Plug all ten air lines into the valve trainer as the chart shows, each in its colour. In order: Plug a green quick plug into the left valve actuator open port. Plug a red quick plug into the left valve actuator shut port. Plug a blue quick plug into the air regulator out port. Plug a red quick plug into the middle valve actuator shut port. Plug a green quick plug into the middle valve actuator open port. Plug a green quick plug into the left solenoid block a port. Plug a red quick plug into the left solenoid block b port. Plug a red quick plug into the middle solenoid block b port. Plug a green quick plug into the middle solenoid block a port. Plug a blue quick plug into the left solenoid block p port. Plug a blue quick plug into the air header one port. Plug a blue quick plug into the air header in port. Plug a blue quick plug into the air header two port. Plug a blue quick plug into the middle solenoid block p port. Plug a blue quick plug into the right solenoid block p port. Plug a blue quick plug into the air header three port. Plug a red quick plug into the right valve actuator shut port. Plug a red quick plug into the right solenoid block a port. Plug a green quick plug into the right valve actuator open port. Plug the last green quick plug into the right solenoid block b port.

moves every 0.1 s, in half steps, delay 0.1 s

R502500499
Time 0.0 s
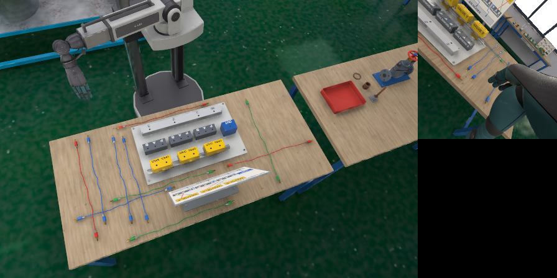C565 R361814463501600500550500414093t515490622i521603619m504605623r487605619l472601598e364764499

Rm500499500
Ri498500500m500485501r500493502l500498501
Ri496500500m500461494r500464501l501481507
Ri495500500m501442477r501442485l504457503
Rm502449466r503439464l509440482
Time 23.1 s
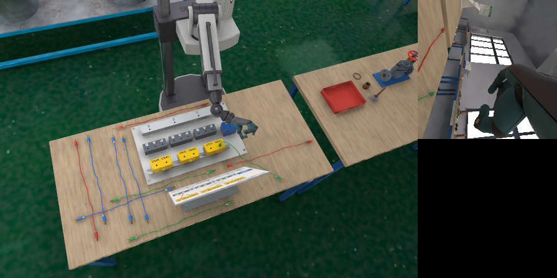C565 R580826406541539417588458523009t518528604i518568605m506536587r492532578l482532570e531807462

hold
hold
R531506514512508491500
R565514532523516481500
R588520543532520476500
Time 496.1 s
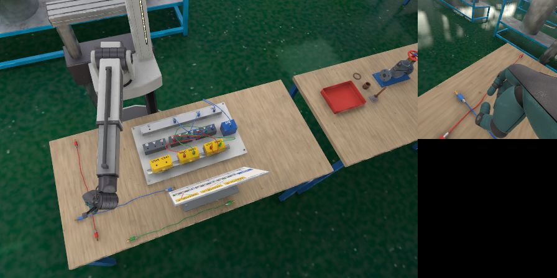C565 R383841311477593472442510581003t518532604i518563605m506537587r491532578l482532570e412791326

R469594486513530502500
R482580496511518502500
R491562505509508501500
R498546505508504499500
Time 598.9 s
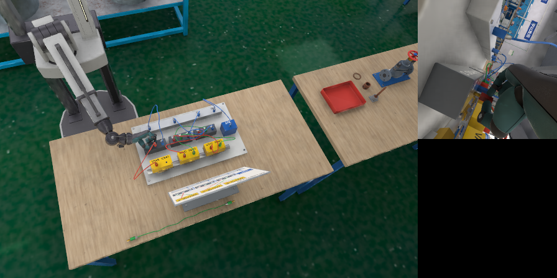C565 R454850400582534454549500587000t517536603i519560604m507532571r492529565l483531558e388819417

Rt501505497i501492496l501500500
Rt501506496
hold
Rt501506495m500500499r499500498
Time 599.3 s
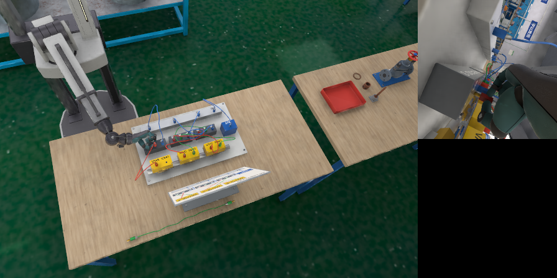C565 R454850400582534454549500587000t517536604i519559604m507532571r493529565l483531557e388819417

R499504498t502509493i503489494m500501500l500500501
R499508498t503515489i504484489
R499512498t502516489i502483488
R499512496i500482487l501500500
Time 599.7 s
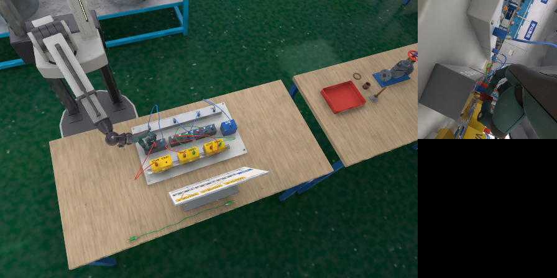C565 R454851400582534454549500587000t517536604i521559605m507533570r492529564l483531557e388820417

R499512498t504516488
R499512498
R499514498i504484489m500499499
R499516498
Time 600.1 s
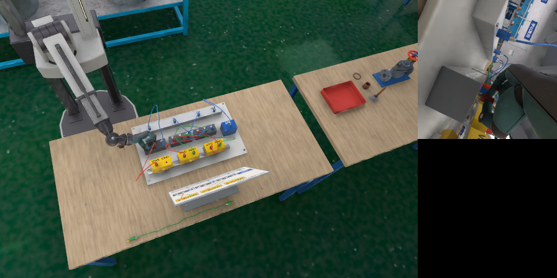C565 R454852400582534454549499587000t516536604i519558604m507533570r492529564l483531557e388821417

R501516497
R501514497
R501506497
R499498498
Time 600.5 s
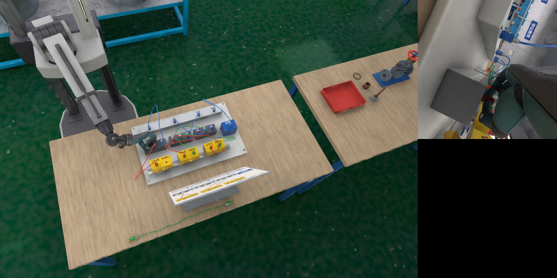C565 R454854400582534454549500587000t516537604i519558604m507532570r492529564l483531557e388822417

R499492498
R499490498t504516486
hold
R499492498i503485490
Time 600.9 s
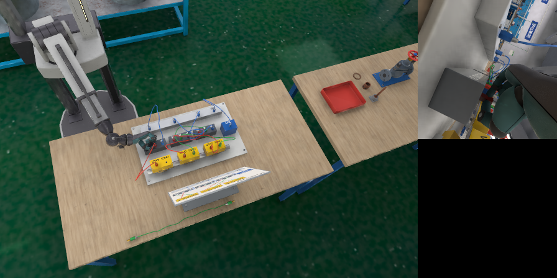C565 R454853400582534454549500587000t518536605i519558604m507532569r492529564l483531557e388821417

hold
hold
hold
Rt501512491i501490494r500500499
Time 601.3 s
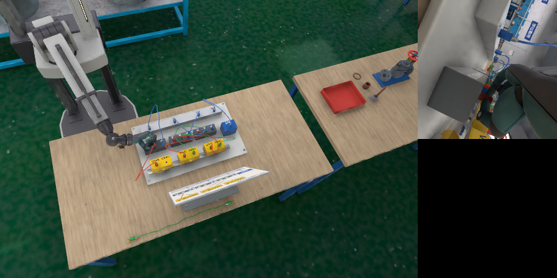C565 R454852400582534454549500587000t520536605i520558604m507532569r492529564l483531557e388821417

Rt500503498i500497499r500500499l501500500
Rt500499500i500501500r499500500l499500500
Rr499500500l500500501
Rt499499499i500501500r500501500l500500501
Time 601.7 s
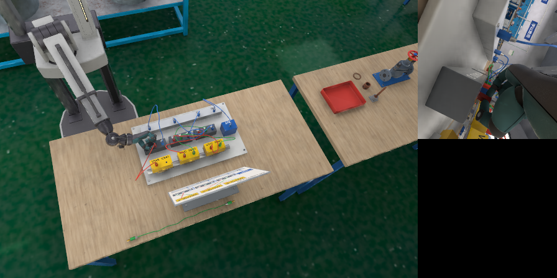C565 R454852400582534454549500587000t520535605i519559604m507532569r492529564l482530557e388821417

Rt499498500i500501501r501500500l501500500
Rt500496500i500504501
Rt499493500i499508501m500501507r500500504l501500504
Rt499494501i499510501m499502509r499501507l501499506
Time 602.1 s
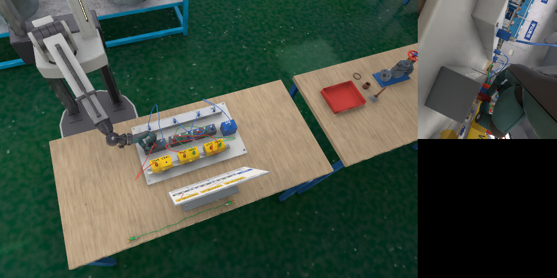C565 R454852400582534454549500587002t519531605i519564605m507532571r492529565l483530557e388821417

Rt499497499i499505500m499502509r499501505l500501507
Rt499499499i499501500m499503509r499500503l500501505
Rt499500499i499498500m500502508r500501503
R496500499m500501505r500501503l500502507
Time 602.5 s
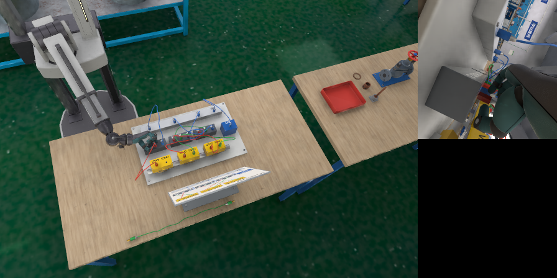C565 R454852400582534454549500587009t518528604i518568605m506535583r492530572l482531564e388821417

R491496503m500501503r500501503
R482492509m500501502r500501503
R474486511r500500502
R467482514r500500502
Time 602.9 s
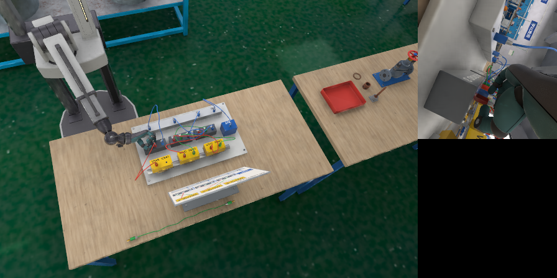C565 R451850402582534454549500587009t518528604i517568606m506536586r492531577l482532570e385819419

R463472515
R469470515
R482480509l500500501
hold
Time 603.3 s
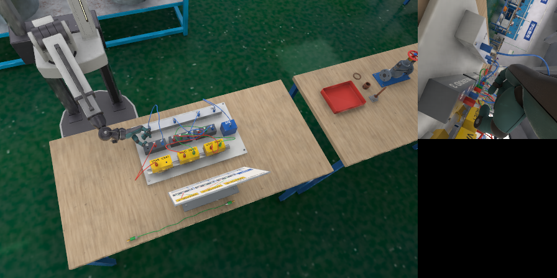C565 R445845405582534454549500587009t518528604i517567606m506536586r492531578l482532570e379814423

hold
R483496495506504500500
R463490492511510500500
R445490482518520498500
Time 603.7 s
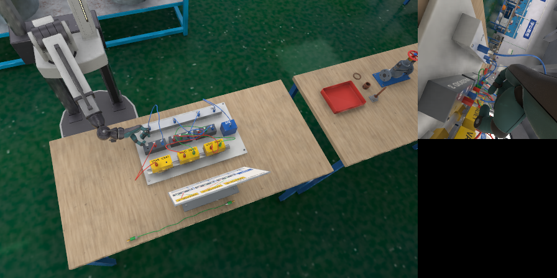C565 R441844404580536453552496585009t518528604i517567606m506536586r492531578l482532571e376813423

R433494469526528497500
R429498456533534497500
R430500449533536499500
R434504445533536499500
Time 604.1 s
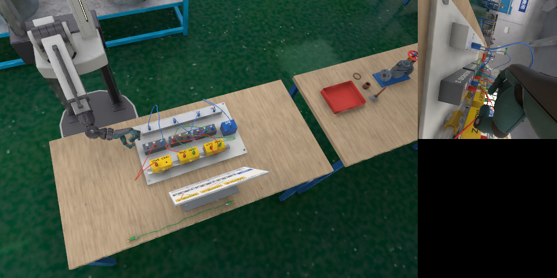C565 R427844396570546444569478569009t518528604i517567606m506536586r492531578l482532571e364813424

R437504442533534499500
R438506439533534499500
R439506437533536499500
R440506434533536499500
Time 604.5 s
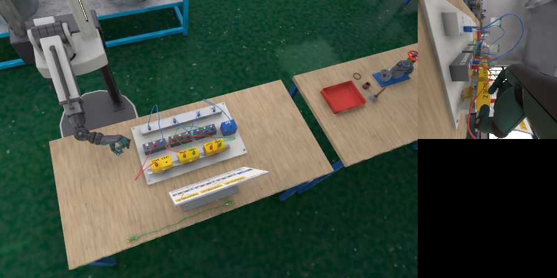C565 R413846384556559442583463542009t518528604i517567606m506536586r492531578l482532571e355813420

R441506432533536499500
R443508429533536499500
R444508427533536499500
R445510424533536499500
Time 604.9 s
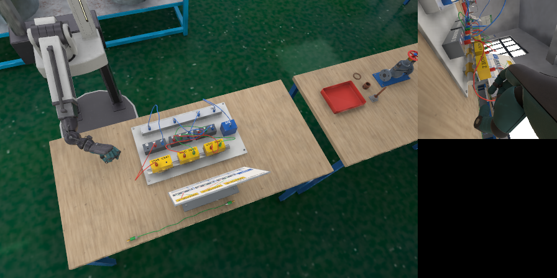C565 R400848370543572446589455510009t518528604i517567606m506536586r492531578l482532571e348812414

R446510422533536499500
R446510420533536499500
R447510419532536499500
R449512416532536499500
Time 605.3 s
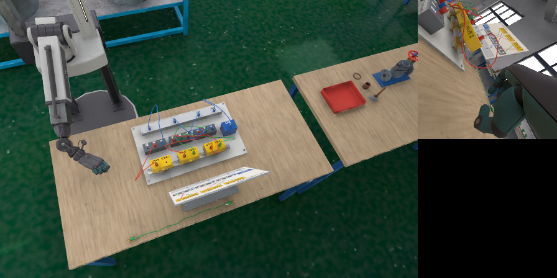C565 R388850355532584455586455477009t518528604i517567606m506536586r492531578l482532571e343811403

R448512415533538499500
R449514412533538499500
R450514409533536499500
R449514406533536499500
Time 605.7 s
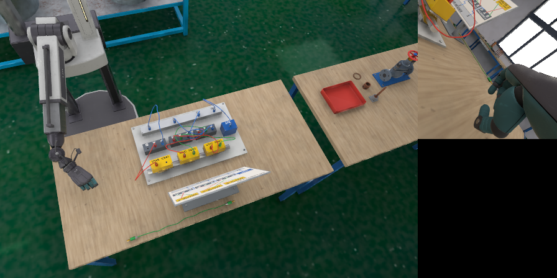C565 R377854338524592470575463445009t518528604i517567606m506536586r492531578l482532571e339809388

R451516405534536500500
R453518404532536501500
R455520404532534499500
R460518412527530499500
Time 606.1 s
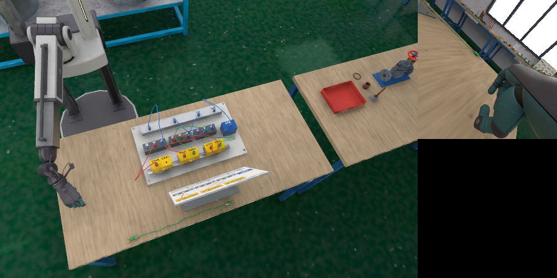C565 R366858319520597488557478421009t518528604i517567606m506536586r492531578l482532571e336808368

R467516425523526500500
R482510456513516502500
R494504483
hold
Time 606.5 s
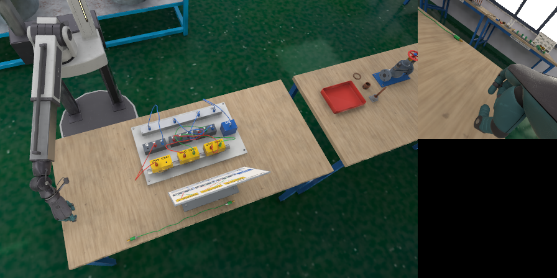C565 R362860309520598497547488413009t518528604i517567606m506536586r492531578l482532571e335808357

hold
R500500500500500500500
hold
B504505500
B510513500
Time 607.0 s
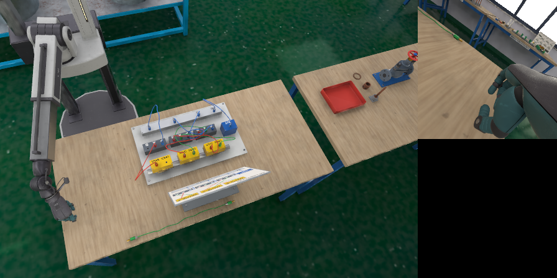C565 R362860309520598496547487413009t518528604i517567606m506536586r492531578l482532571e336808357

B518523500
B525532500
B531540500
B535546499
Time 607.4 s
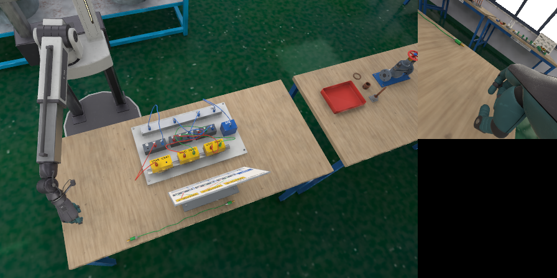C565 R375860305520598496547487413009t518528604i517567606m506536586r492531578l482532571e351808353

B539550499
B541552500
B541553500
B540551499
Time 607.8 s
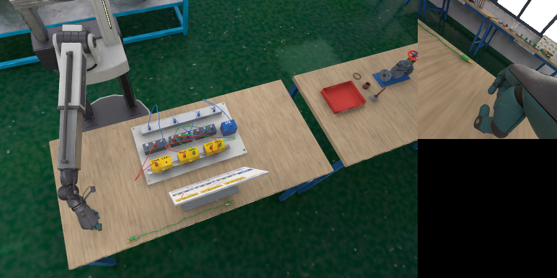C565 R400860298520598496547487413009t518528604i517567606m506536586r492531578l482532571e377808345

B537548499
R499500498 B533543500
B527536500
B521527500
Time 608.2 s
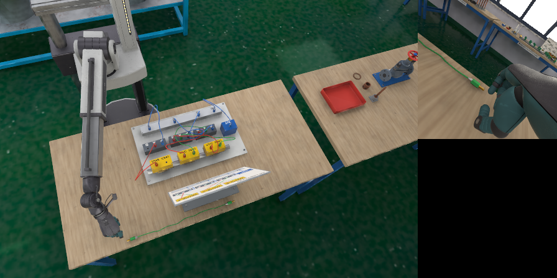C565 R424860290519598496547488413009t518528604i517567606m506536586r492531578l482532571e398808338

B514517500
hold
hold
hold
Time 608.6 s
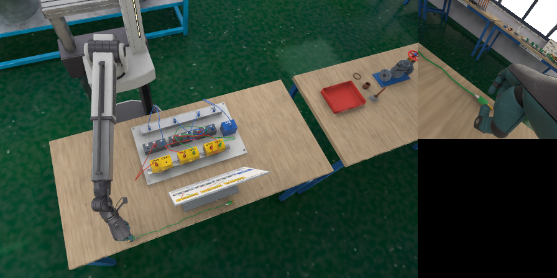C565 R431860288519598497547488413009t518528604i517567606m506536586r492531578l482532571e403808336

hold
hold
hold
hold
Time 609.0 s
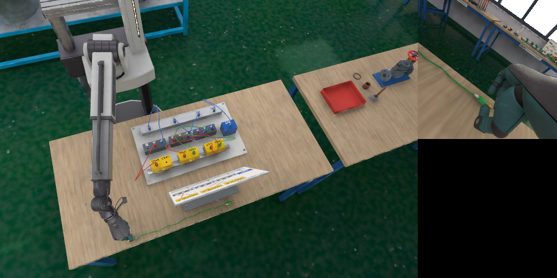C565 R430860288520598496547487413009t518528604i517567606m506536586r492531578l482532571e404808336

R486508473508508499500
R474516450515516499500
R472522446515518499500
R478522461511514500500
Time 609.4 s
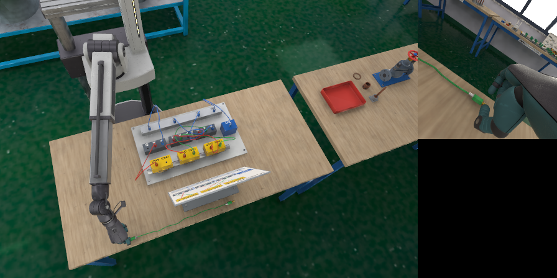C565 R427862282520598502540493409009t518528604i517567606m506536586r492531578l482532571e402810328

R488514479506506500500
R495504493
hold
hold
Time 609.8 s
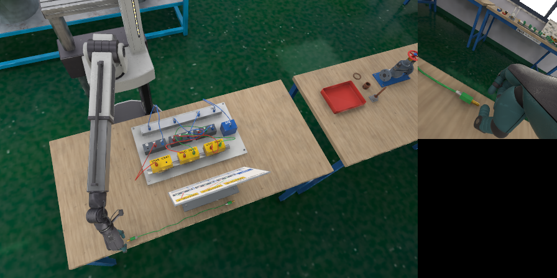C565 R425865278521598505537497407009t518528604i517567606m506536586r492531578l482532571e401811324

hold
hold
R503500501
R503500503
hold
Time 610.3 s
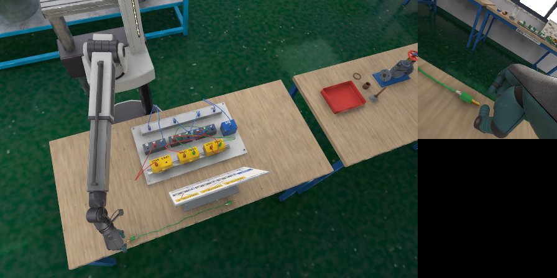C565 R425865279521598504537497407009t518528604i517567606m506536586r492531578l482532571e401811325

hold
hold
R515506505500502500500
R530514513
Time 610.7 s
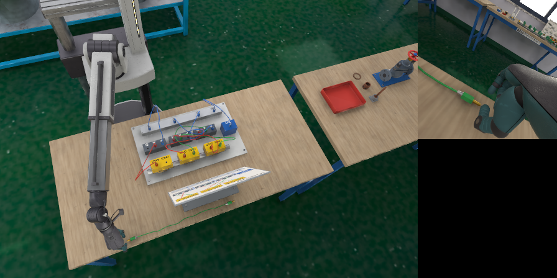C565 R426865279521598504536497407009t518528604i517567606m506536586r492531578l482532571e402811325

R532522512500502500500
R522526509
R515526505
R507522502
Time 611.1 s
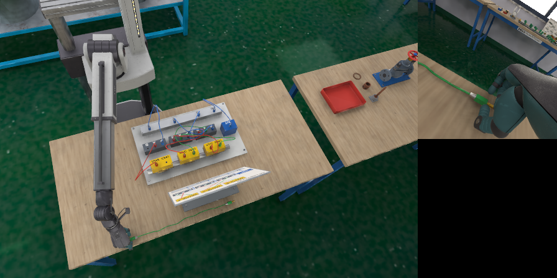C565 R431870281521598504535497407009t518528604i517567606m506536586r492531578l482532571e407815328

R502520499
R500516500
R500510500
hold
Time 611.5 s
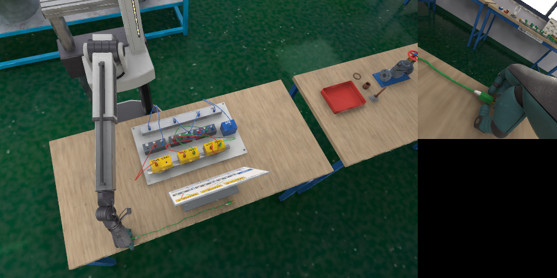C565 R432873281521598504535496407009t518528603i517568605m506536586r492531578l482532571e407818327

Ri500501500
hold
Rt500501501i500498500
Rt500504501i501495500
hold
Rt500504501i501495499
Ri500495499
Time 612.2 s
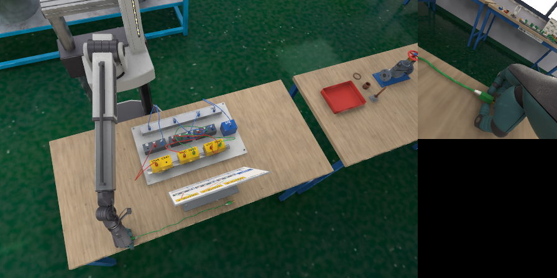C565 R432873281521598504535496407004t518531603i519563605m506536587r492531578l482532571e407818327

Ri500495499
Rt500502501i501495499
Rt499500500i501498499r500500499l501500500
Rt500504498i501496497m500499497r500499496l501500497
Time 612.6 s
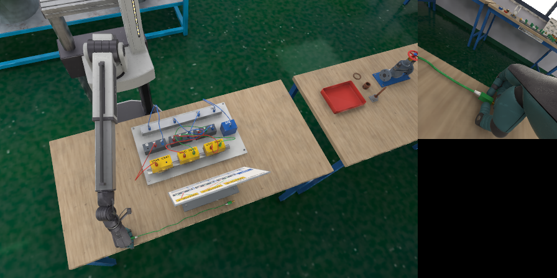C565 R432873281521598504535497406001t518532604i519559605m506536587r492531578l482532571e407818327

Rt500507497i501493495m500498496l502499496
Rm500498496r500499496
R500498500t500507498i501491495m500498496r500499496l502499496
R500490500i502491495m500498496r500499496l501499496
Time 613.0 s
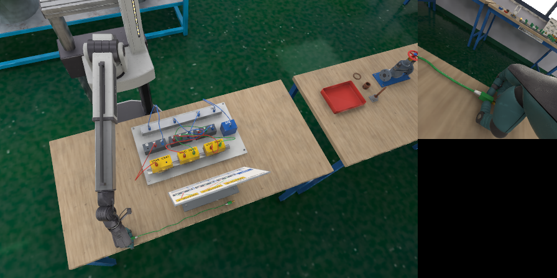C565 R432873282521598504535496407000t518534603i519559604m506534583r492530575l483531567e407818328

R499482498t500507497m500499496r500499496l501499496
R499476498i501493497m500499496r500499496l501499496
R500466500t500504497i500496499m500499496r500499496l501500497
R500462500t500502498i500498500m500499496r500499496l501500497
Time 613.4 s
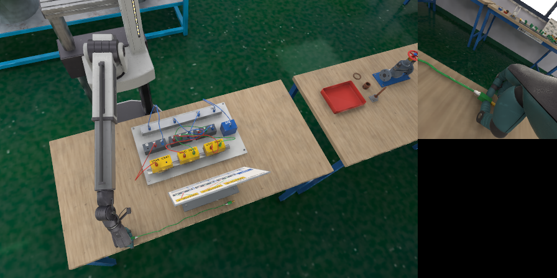C565 R432869281521598504535497407000t518535604i519557603m507533578r492529570l484530561e407813328

R499474498t500501497m500499496r500499496
Rm500500497r500500497l500501499
hold
R500500500
